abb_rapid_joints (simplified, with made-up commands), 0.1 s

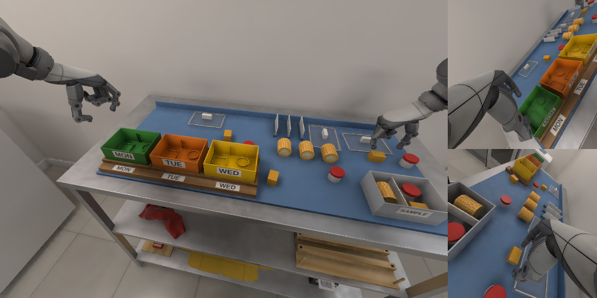R joints 50 78 -36 80 108 -87 -61, 610 -531 77, -5 -18 -98, 26 95 -19, 34, tips 13 16 134, 16 84 135, 7 47 80, -10 43 71. L joints 72 92 -55 123 97 -58 16, 585 325 210, 0 0 -100, -82 58 0, 30, tips 14 -19 122, 17 -83 124, 7 -47 80, -11 -44 71. Torso joints 635. Base. Head 0 42. Camera 139 0 490, 74 0 -67, 0 -100 0
T_ROB_R: MoveAbsJ [50.1,77.5,-36.2,80.3,108.5,-87.4,-61.3], v10, fine, tool0;
T_ROB_R: g_MoveTo 33.9;
T_ROB_R: Set_thumb [12.9,15.6,133.8];
T_ROB_R: Set_index [16.4,84.4,135.4];
T_ROB_R: Set_middle [6.7,47.0,80.2];
T_ROB_R: Set_ring [-10.5,43.3,71.2];
T_ROB_L: MoveAbsJ [71.7,92.0,-55.3,122.6,96.9,-57.9,16.4], v10, fine, tool0;
T_ROB_L: g_MoveTo 30.2;
T_ROB_L: Set_thumb [14.4,-18.5,122.2];
T_ROB_L: Set_index [16.7,-82.9,123.7];
T_ROB_L: Set_middle [6.9,-47.0,80.4];
T_ROB_L: Set_ring [-10.8,-43.9,71.3];
Set_torso [634.8];
Set_base [0.0,0.0,0.0];
Set_head [-0.1,41.9];

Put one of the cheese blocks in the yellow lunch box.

T_ROB_R: MoveAbsJ [50.8,76.3,-36.9,80.3,107.6,-89.0,-63.3], v50, fine, tool0;
T_ROB_R: g_MoveTo 30.2;
T_ROB_R: Set_thumb [12.9,14.6,133.8];
T_ROB_R: Set_index [16.4,85.4,135.4];
T_ROB_R: Set_middle [6.7,47.0,81.2];
T_ROB_R: Set_ring [-11.5,43.3,71.2];
T_ROB_L: g_MoveTo 30.1;
T_ROB_L: Set_thumb [14.1,-18.5,122.2];
T_ROB_L: Set_index [16.5,-83.4,123.7];
T_ROB_L: Set_middle [6.2,-47.0,80.1];
T_ROB_L: Set_ring [-10.7,-43.9,71.4];
